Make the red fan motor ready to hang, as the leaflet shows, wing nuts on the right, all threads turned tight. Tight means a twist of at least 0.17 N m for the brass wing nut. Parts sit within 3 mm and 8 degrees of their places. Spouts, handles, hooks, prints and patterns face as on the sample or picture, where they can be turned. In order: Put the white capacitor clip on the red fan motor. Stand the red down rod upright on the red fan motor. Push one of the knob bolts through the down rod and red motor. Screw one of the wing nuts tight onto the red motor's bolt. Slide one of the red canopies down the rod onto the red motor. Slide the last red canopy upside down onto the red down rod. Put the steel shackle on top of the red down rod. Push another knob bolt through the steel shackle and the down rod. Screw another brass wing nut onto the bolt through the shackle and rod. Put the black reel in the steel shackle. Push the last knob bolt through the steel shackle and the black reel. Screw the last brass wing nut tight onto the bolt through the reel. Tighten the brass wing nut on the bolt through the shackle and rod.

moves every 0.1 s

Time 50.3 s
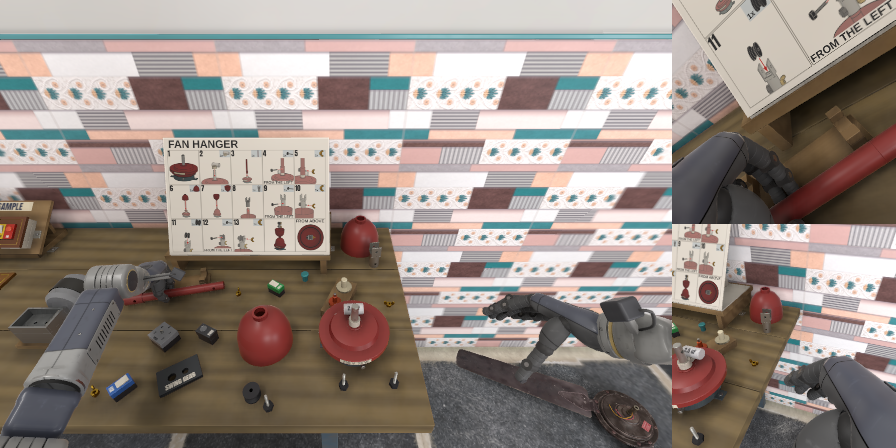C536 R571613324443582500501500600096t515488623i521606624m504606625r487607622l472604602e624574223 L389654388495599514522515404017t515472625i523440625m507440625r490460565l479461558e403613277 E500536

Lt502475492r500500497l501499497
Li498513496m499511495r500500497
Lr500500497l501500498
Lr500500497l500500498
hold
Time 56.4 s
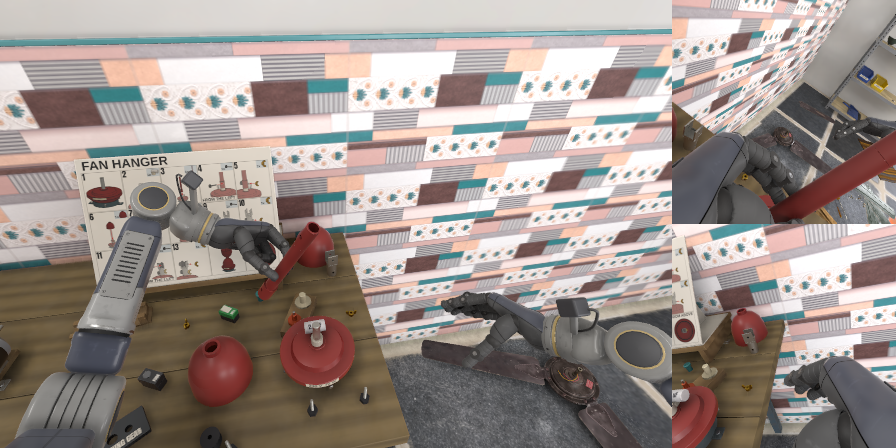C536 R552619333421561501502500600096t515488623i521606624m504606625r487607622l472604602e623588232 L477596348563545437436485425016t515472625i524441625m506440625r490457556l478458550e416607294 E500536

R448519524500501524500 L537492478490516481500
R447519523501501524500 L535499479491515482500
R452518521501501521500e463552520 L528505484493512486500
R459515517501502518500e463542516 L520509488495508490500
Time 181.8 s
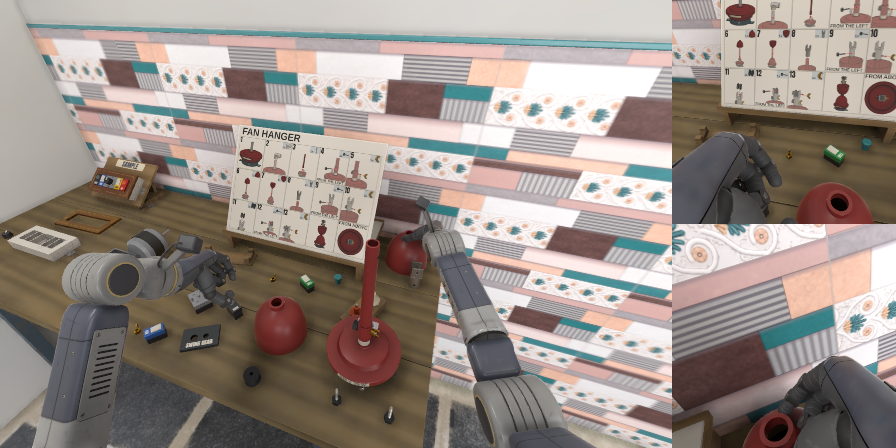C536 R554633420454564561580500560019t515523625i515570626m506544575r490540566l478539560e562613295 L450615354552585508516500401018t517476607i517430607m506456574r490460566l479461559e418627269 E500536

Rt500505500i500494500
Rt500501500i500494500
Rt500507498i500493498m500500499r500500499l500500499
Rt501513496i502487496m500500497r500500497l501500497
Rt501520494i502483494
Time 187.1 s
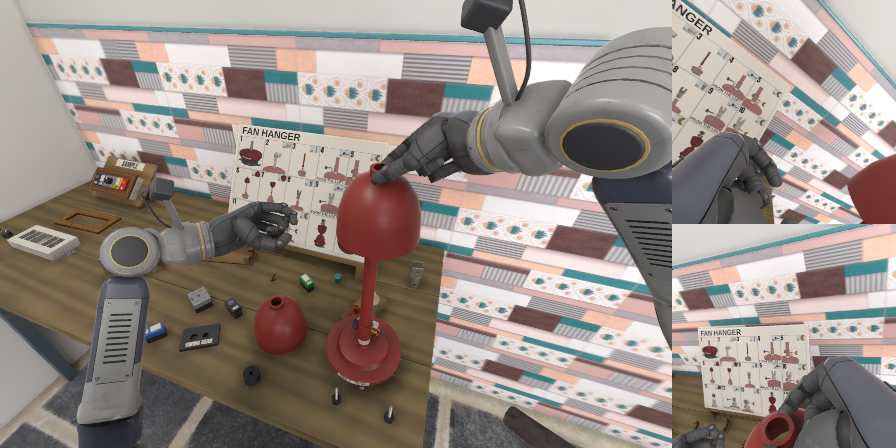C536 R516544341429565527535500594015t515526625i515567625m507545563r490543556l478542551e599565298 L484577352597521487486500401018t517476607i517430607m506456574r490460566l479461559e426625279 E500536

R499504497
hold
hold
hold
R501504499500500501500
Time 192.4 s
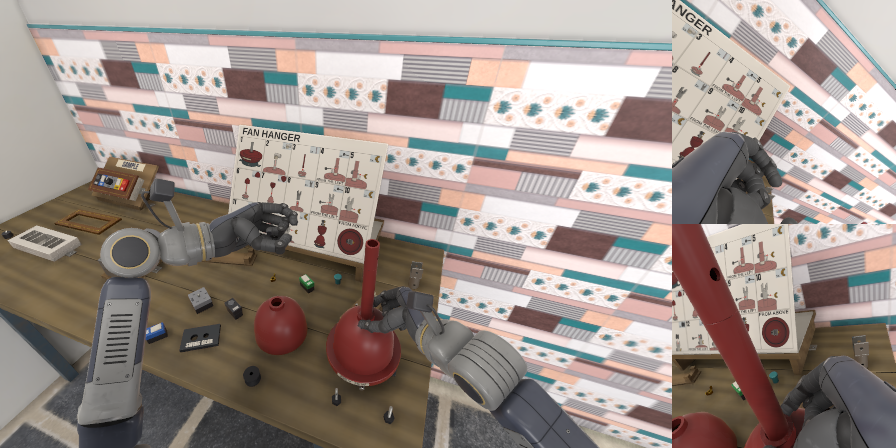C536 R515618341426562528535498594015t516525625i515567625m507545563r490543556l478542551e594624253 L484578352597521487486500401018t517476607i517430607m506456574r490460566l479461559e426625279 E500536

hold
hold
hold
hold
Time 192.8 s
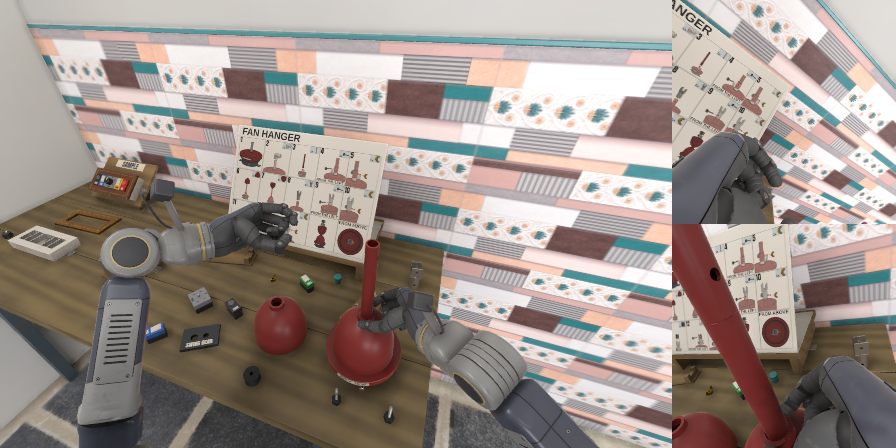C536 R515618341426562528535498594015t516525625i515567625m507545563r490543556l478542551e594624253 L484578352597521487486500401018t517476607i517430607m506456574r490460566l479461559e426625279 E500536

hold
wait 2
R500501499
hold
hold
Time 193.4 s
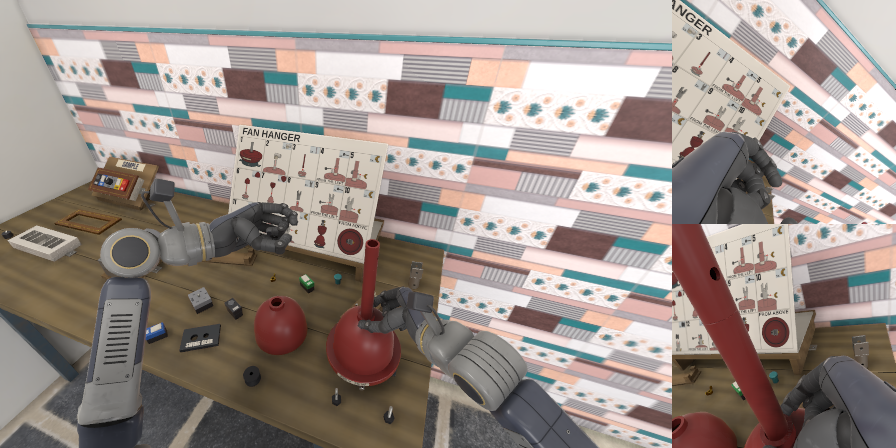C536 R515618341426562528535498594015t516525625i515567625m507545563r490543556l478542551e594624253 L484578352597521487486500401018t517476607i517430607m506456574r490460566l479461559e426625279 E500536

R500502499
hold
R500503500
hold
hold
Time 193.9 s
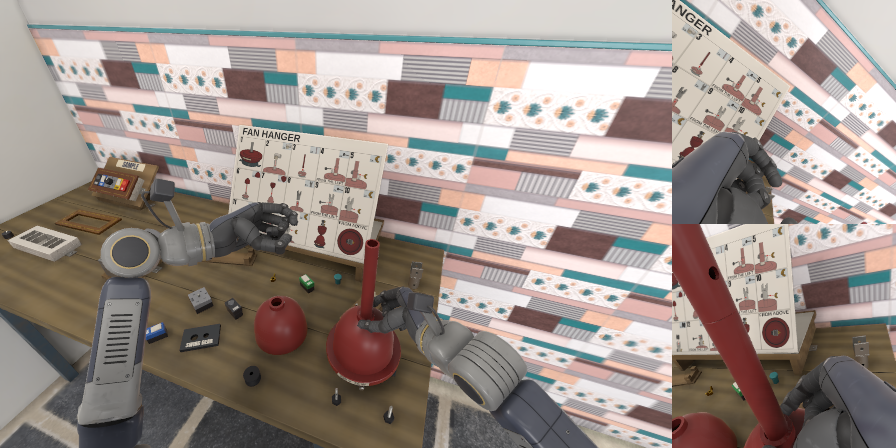C536 R515618341426561528534498594016t516525625i516567625m507545563r490543556l478542551e594624253 L484578352597521487486500401018t517476607i517430607m506456574r490460566l479461559e426625279 E500536

hold
hold
R500503499
R500504499
Rt500518495i502483495
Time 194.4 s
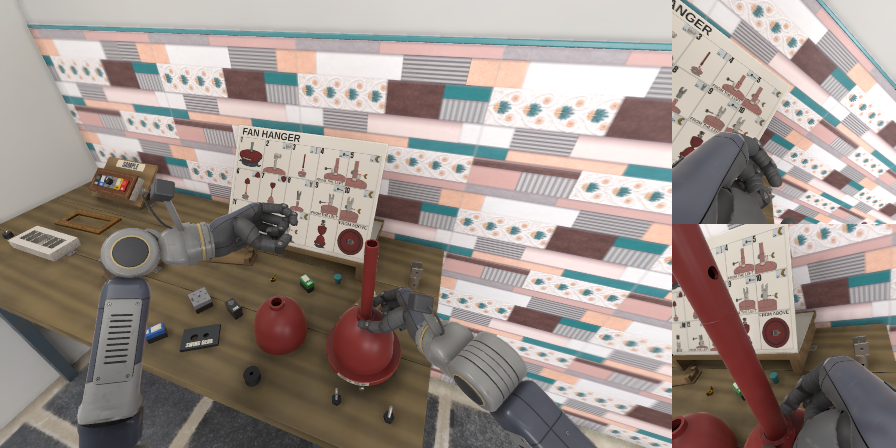C536 R515618341426561529534498594016t517525625i516566625m507545563r490543556l478542551e594625253 L484578352597521487486500401018t517476607i517430607m506456574r490460566l479461559e426625279 E500536

hold
hold
hold
hold
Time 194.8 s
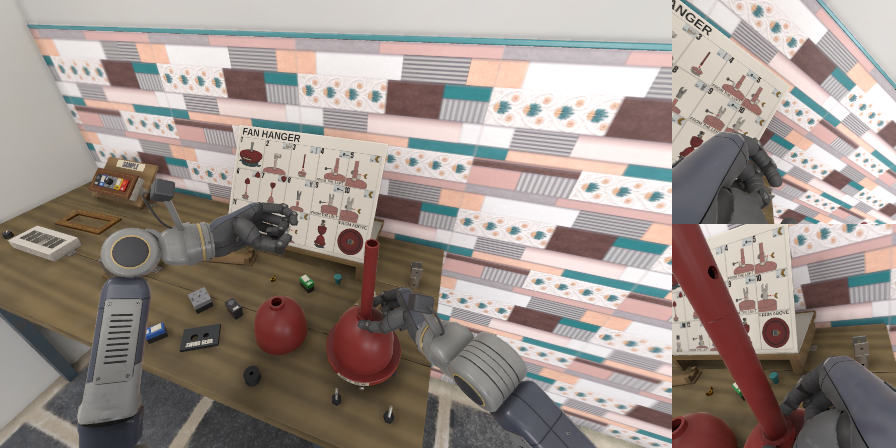C536 R515618341426561529534498594016t517525625i516567626m507545563r490543556l478542551e594625253 L484578352597521487486500401018t517476607i517430607m506456574r490460566l479461559e426625279 E500536

hold
Rt499512497i501489497
Rt500503499i500497499
Rt500499500i500501500
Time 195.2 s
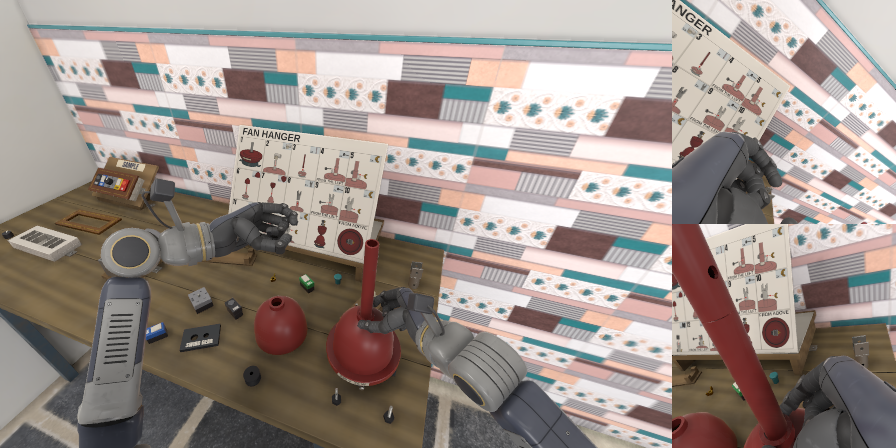C536 R515619341426561529534498594016t517525625i516567626m507545563r490543556l478542551e594625253 L484578352597521487486500401018t517476607i517430607m506456574r490460566l479461559e426625279 E500536

Rt500498500i500502500
Rt500497500i500503500
Rt499495500i499505500m500500501r500499501l500500501
Rt498492500i499509500m500499505r500498503l500498504
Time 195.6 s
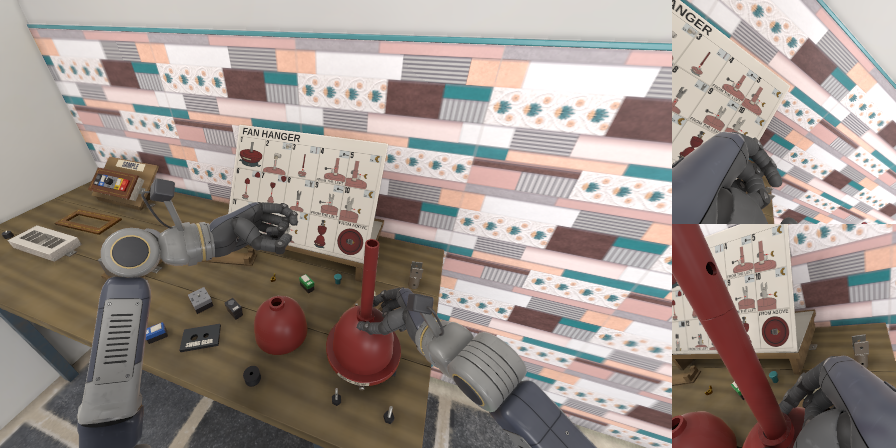C536 R515619341426561528534498594021t518521625i516571625m507545563r490543556l478542551e594625252 L484578352597521487486500401018t517476607i517430607m506456574r490460566l479461559e426625279 E500536

Rt497492500i498509500m500500506r500499503l500499503
Rt497494499i499508499m500500506r500498506l501499504
Rt497496499i500501500m500500506r500500504
Rr500499503l501498504
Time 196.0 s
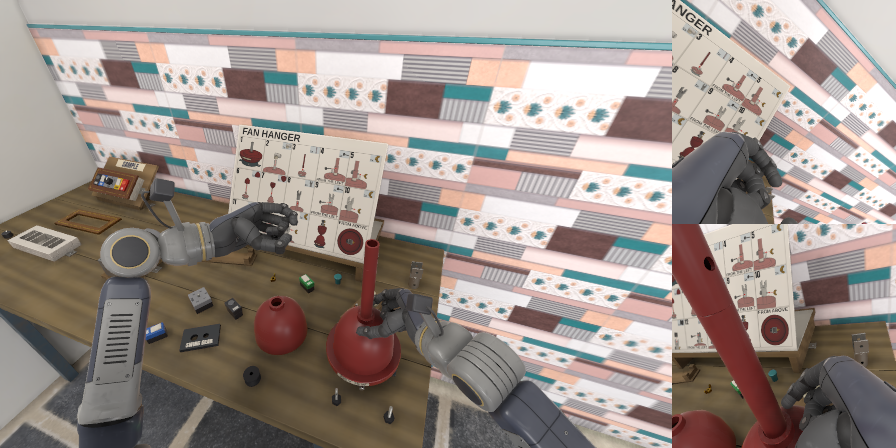C536 R515620341426562528535499594033t515514624i515580625m507544570r490541562l478541555e594625252 L484578352597521487486500401018t517476607i517430607m506456574r490460566l479461559e426625278 E500536

Rt499502500i500497500m500499504r500500502
Rt501503501r500500502l501499503
R502498499i500499500r500500502l500500502
R504496498t501501500r500500502
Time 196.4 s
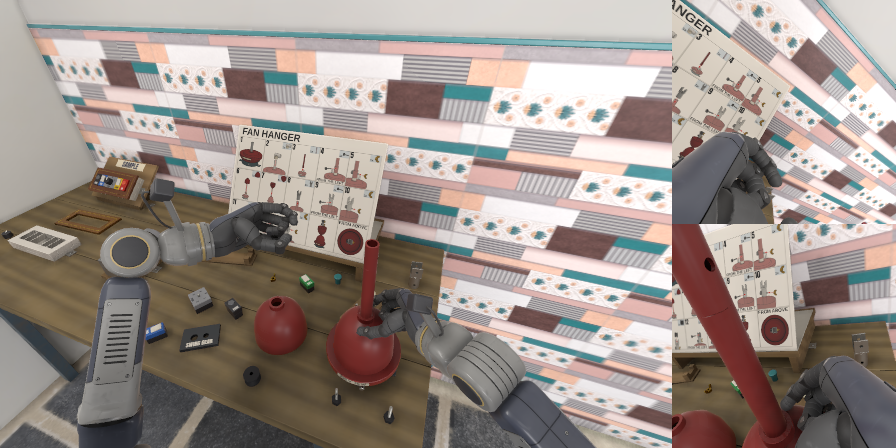C536 R516619341426562528535499594030t515515625i515577625m507543574r490541564l479539559e594624252 L484578352597521487486500401018t517476607i517430607m506456574r490460566l479461559e426625279 E500536

R507494496t500506499i500494499m500500499
R511490494t500501500i500499500m499500500
R517485493i500501500
R520482492m500500501e518486494
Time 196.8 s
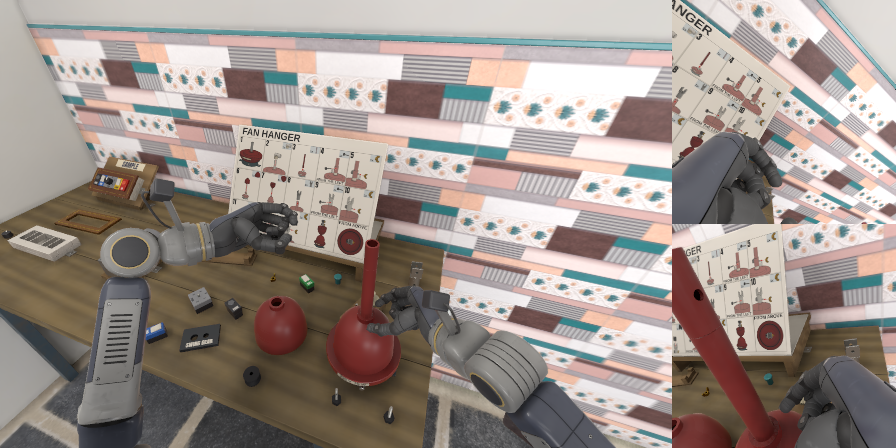C536 R521615339426562528535498594027t515517624i515575625m506543574r490541565l478539559e598622250 L484578352597521487486500401018t517476607i517430607m506456574r490460566l479461559e426625278 E500536

R518485492
R513490494
R506495497
hold
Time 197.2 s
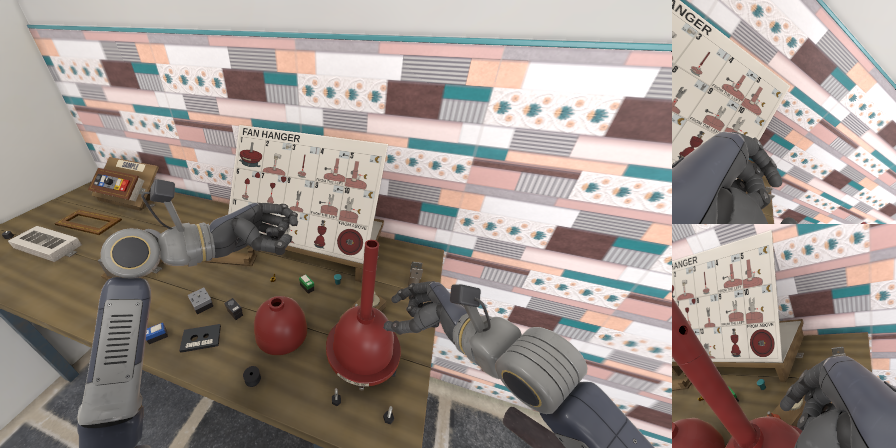C536 R526611337426562528535499594028t515517625i515577625m506543574r490541565l478539559e603619248 L484578352597521487486500401018t517476607i517430607m506456574r490460566l479461559e426625278 E500536

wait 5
R499499499
hold
hold
hold
Lt500502503i499496503m500500502
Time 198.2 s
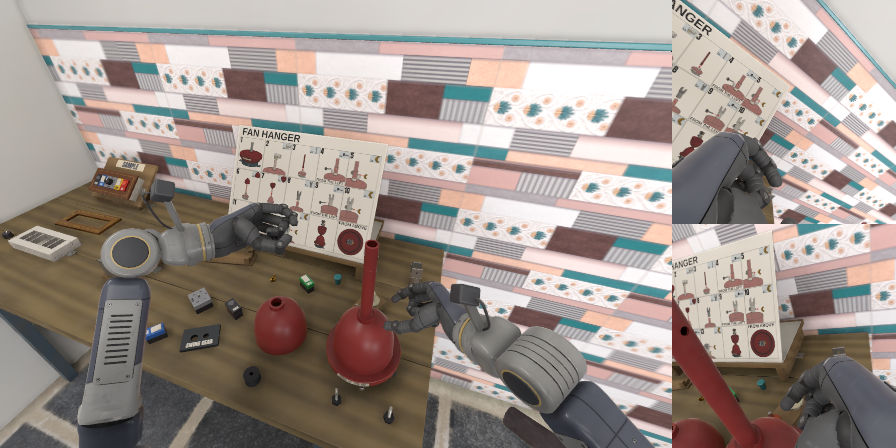C536 R526611337426562528535499594028t515517625i515577625m506543575r490541565l478539559e603619248 L484578352597521487486500401018t517476607i517430607m506456574r490460566l479461559e426625278 E500536

Lt501515512i499481508m499496514r499500507l500501503
Lt500534514i501463506m497468537r498486534l500500520
Lt498550502i503453499m497436537r494448548l496474543
Lt496545490i505459492m499422519r497415532l490432536
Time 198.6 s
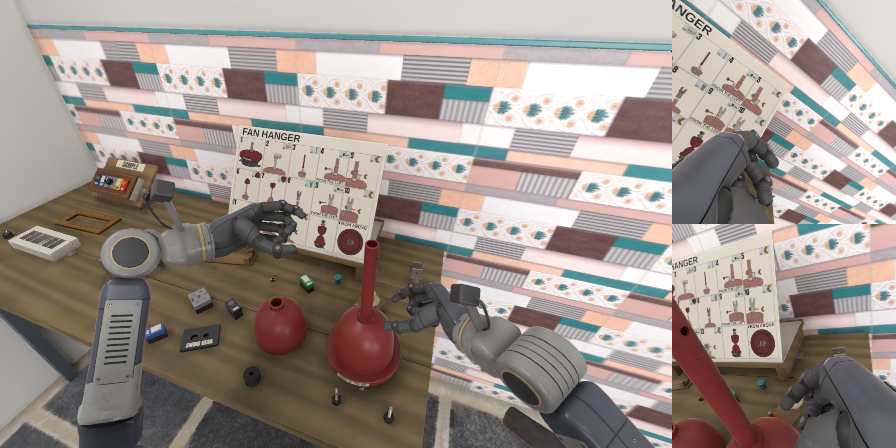C536 R526611337426562528535499594028t515517625i515577625m506543575r490541565l478539559e603619248 L484578352597521487486500401079t517507621i517395615m504430610r488448599l479460581e426625278 E500536

Lt496529486m500444500r499427509l490419508
Lt500512490i502489495l492439483
Lm500489495r501484492l499473480
Lt501502498r501492495
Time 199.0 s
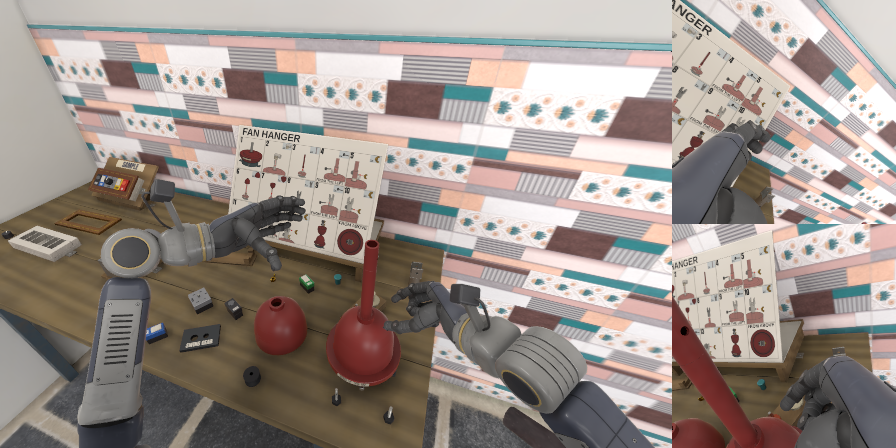C536 R526611337426562528535499594028t515517625i515577625m506543575r490541565l478539559e603619248 L484578352597521487486500401096t514535608i521371607m504375611r487376609l468380590e426625278 E500536

R508497499 Ll501496495
R520492499
R534486499
R546481500e525474480
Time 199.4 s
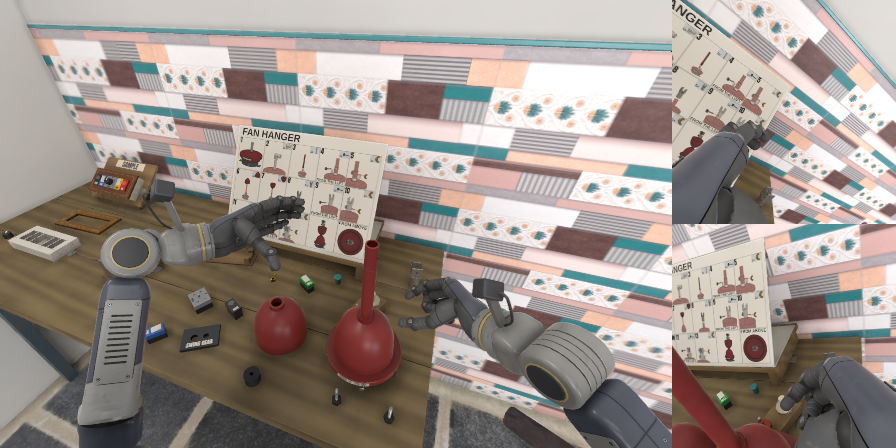C536 R535607337427562528535499594029t515517625i515577625m506543575r490541565l478539559e607615244 L484578352597521487486500401096t515536606i521370607m504370608r488370605l469375584e426625278 E500536

R545482500
R534486499
R519491499
R506496499
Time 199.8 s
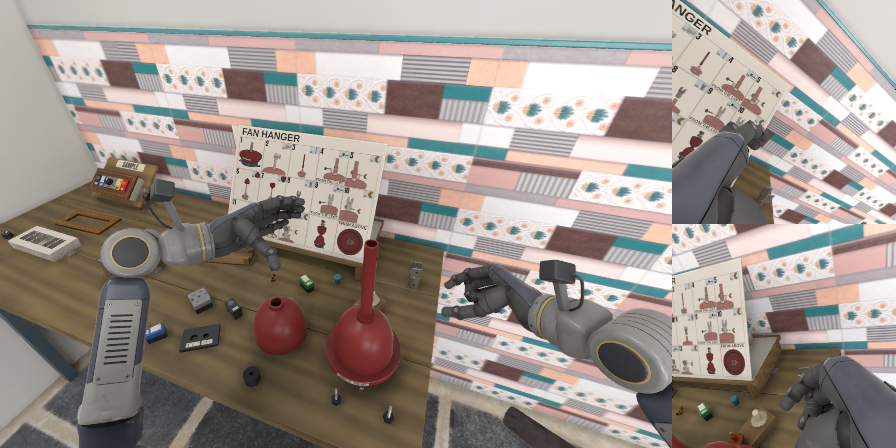C536 R550601337426562528534498594029t515517625i515577625m506543575r490541565l478539559e613607237 L484578352597521487486500401096t515536606i521370607m504370608r488370605l469375584e426625279 E500536

hold
R499500499
hold
hold
B500502498
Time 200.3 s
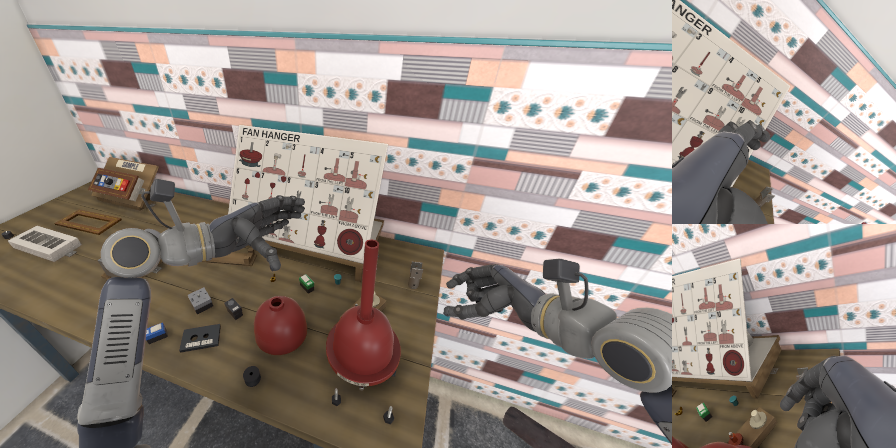C536 R550601337426562528535499594029t515517625i515577625m506543575r490541565l478539559e613607237 L484578352597521487486500401096t515536606i521370607m504370608r488370605l469375584e426625278 E500536

B498509488
B496521472
B495533456
B495542444
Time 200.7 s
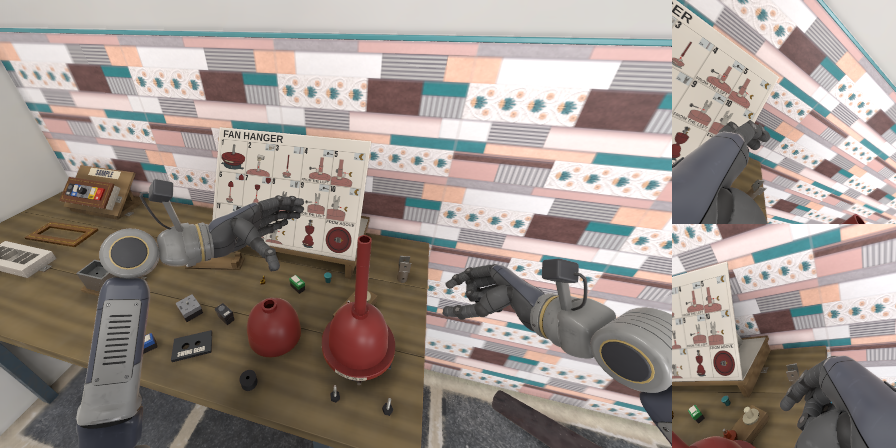C536 R549601337426561528534499594029t515517625i515577625m506543575r490541565l478539559e612607237 L483578352597521487486500401096t515536606i521370607m504370608r488370605l469375584e425625278 E500536

B494546437
B494547436
B494544441
B495537450
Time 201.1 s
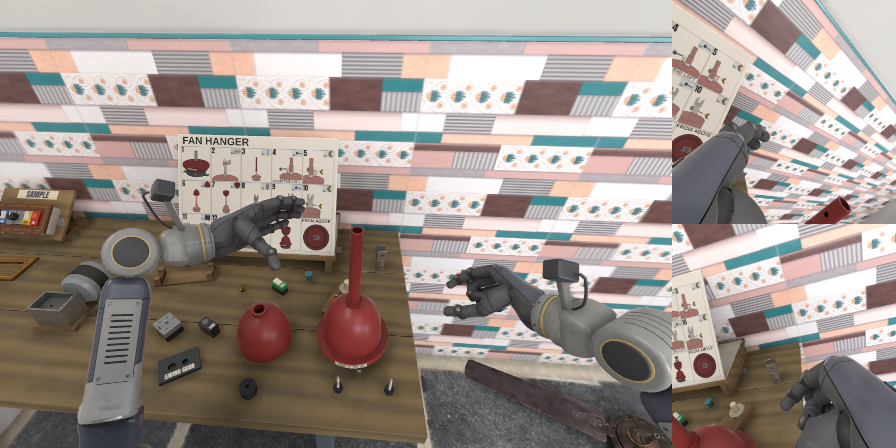C536 R550601337427562528535498594029t515517625i515577625m506543575r490541565l478539559e616607240 L484578352597521486486500401096t515536606i521370607m504370608r488370605l469375584e428625278 E500536

B496526463
B498514480
hold
hold
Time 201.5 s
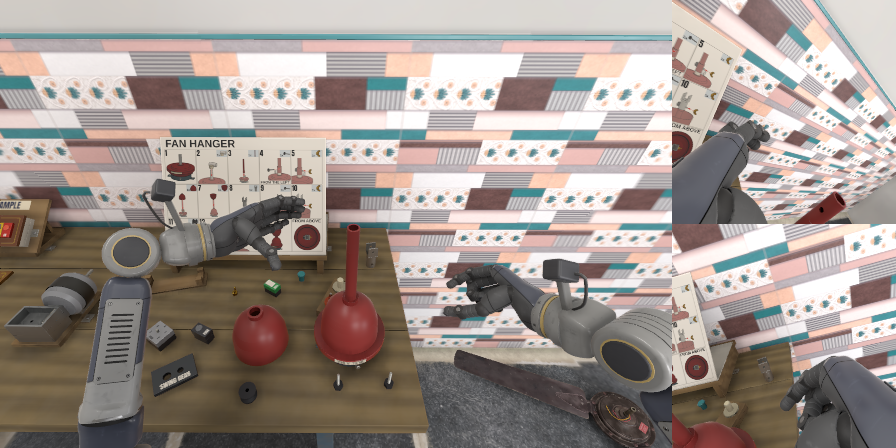C536 R550601337427562528535498594029t515517625i515577625m506543575r490541565l478539559e614607237 L484578352597520487486500401096t515536606i521370607m504370608r488370605l469375584e427625279 E500536

hold
L499499498
hold
hold
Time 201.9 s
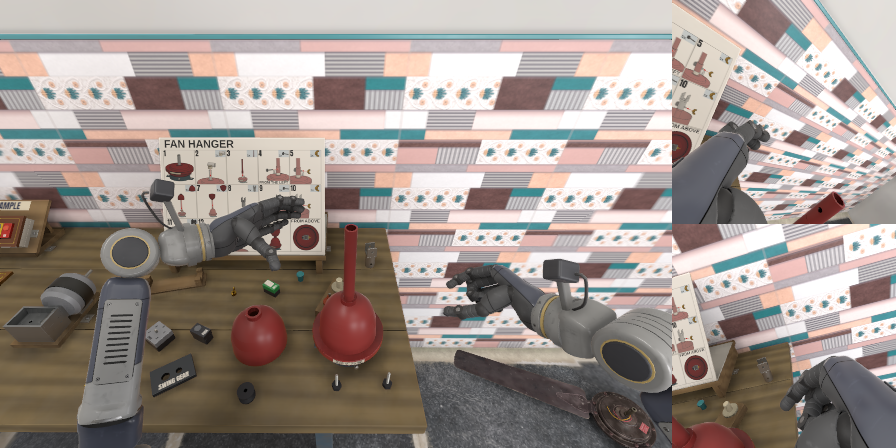C536 R550601337426562528535499594029t515517625i515577625m506543575r490541565l478539559e613607237 L484578352597521487486500401096t515536606i521370607m504370608r488370605l469375584e426625278 E500536

hold
hold
L496504500t500496504i500505504m500504504r500504504l502504505
L490510501501501501500t500495505i500505505m500505505
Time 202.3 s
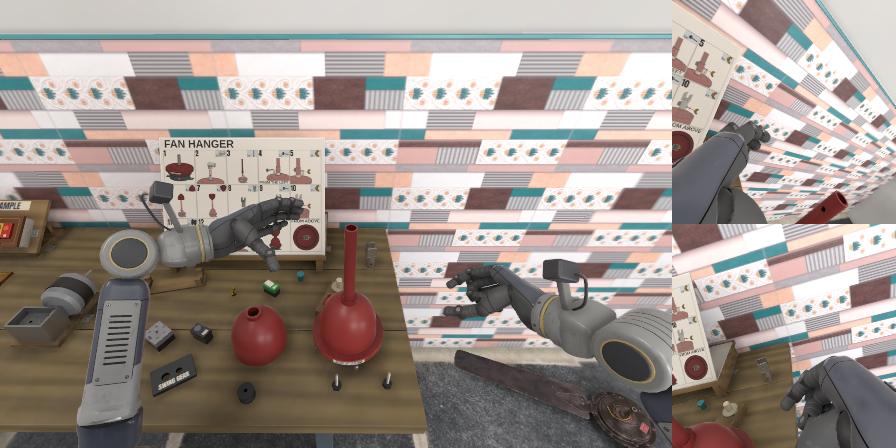C536 R550601337426562528535499594029t515517625i515577625m506543575r490541565l478539559e613607237 L483579352597521486486500401096t515535608i521372609m504371610r488371606l470377586e426625278 E500536

L482519503501502503500i500505504m500505504r500505504
L476527504501503504500t500497503i500504503m500504503r500504503l501502502
L470534505501504505500t500499500i500502501m500501500l500501501
L466538507501504506500t500495502i500504502m500502501
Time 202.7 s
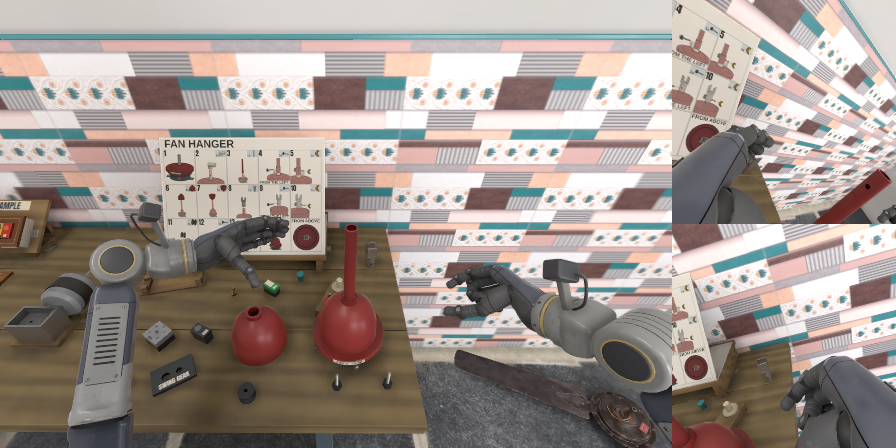C536 R550601337426562528535499594029t515517625i515577625m506543575r490541565l478539559e613607237 L473590354595526483482500402096t515531612i521377612m504376613r488376610l471380590e424626276 E500536

L464540507501504506500t500499501i501500500m501500500
L465540507502504506500t500496502i500502501m500502501
L465540507502504507500t500492504i500504502m500503501
L465540507501504507500t500501499i500499499m500499500
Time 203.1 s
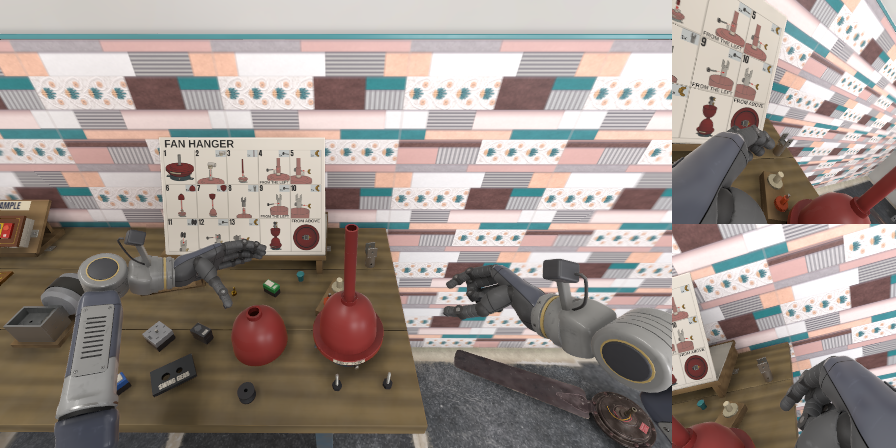C536 R550601337426562528535499594029t515517625i515577625m506543575r490541565l478539559e613607237 L456611358590536477475501403096t515525615i521380614m504378614r488376610l471380590e421625275 E500536

L465540507501504506500t500498501i500501500m500501500
L466540507502504506500t500494504i500503502m500502501
L469536506502504506500t501488506i500506503m500504501
L474530505501503505500i500505503m500503501
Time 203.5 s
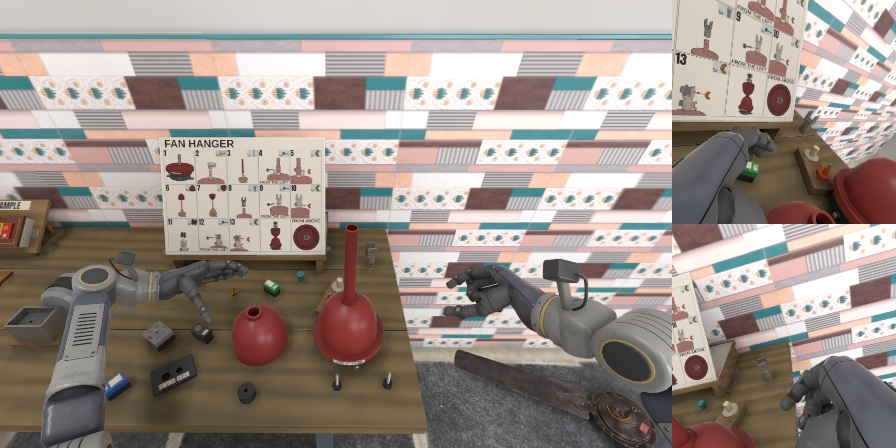C536 R550601337426562528535499594029t515517625i515577625m506543575r490541565l478539559e613607237 L441628361585544472469500405096t515518619i521383616m504380615r488376610l471380590e416620279 E500536

L481521503501502504500t500510495i500495498m500497500
L489513501501501503500m500496499
L495506500
hold
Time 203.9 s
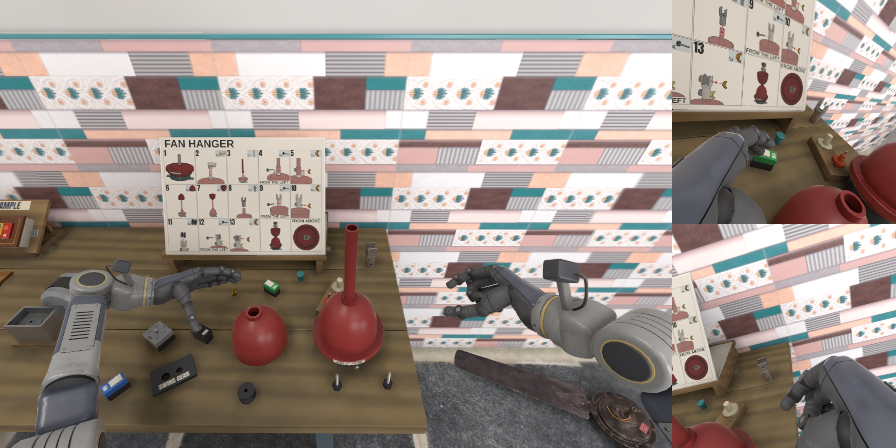C536 R550601337426562528535499594029t515517625i515577625m506543575r490541565l478539559e613607237 L437634362584547471468500405096t515529613i521378613m504377614r488376610l471380590e414617282 E500536

Lt500501499
hold
L501500499
L507503497
L514506495e504508493
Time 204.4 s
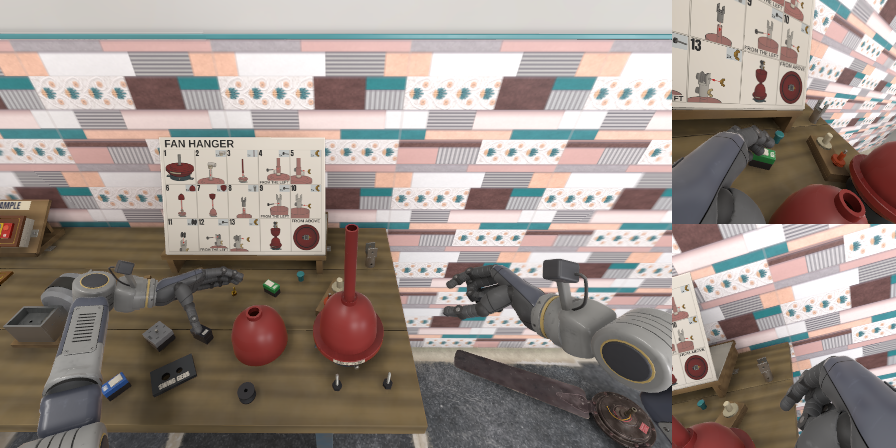C536 R550601337426562528535499594029t515517625i515577625m506543575r490541565l478539559e613607237 L438634362584547471468500405096t515530613i521378613m504376614r488376610l471380590e414618281 E500536

L522511492
L528514490
L529515489
L526514490
